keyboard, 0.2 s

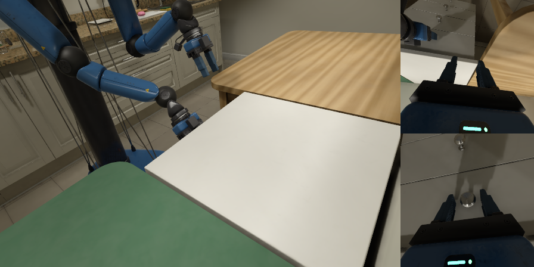R -48 510 640, 51 74 -43, 65 0 76, 58. L -2 312 847, 33 90 -28, 65 0 76, 46. Base. Camera 1199, -7 57 82, 99 12 0

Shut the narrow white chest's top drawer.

R> a11 r14 w7
